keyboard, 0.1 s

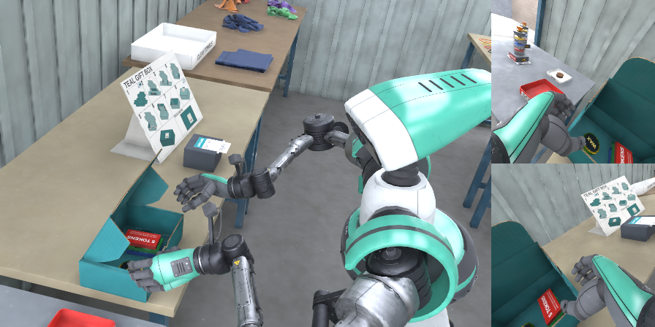R -74 755 1078, -76 55 -36, -42 1 91, 49, tips 15 15 125, 21 84 122, 4 75 125, -12 72 121, -28 75 110. L -124 755 839, -53 55 64, 76 -2 64, 52, tips 15 -16 125, 21 -85 124, 4 -80 125, -12 -76 122, -28 -78 110. Base. Camera 1683, 6 50 86, 99 -12 0

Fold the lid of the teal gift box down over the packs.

R> d4 r3 w13 q4 x1 index 0 -2 0 ring 0 1 0 L> a3 r3 s14 e4 z29 thumb 0 4 0 index 0 -2 1 middle 0 -4 0 ring 0 -5 0 little 1 -4 -1
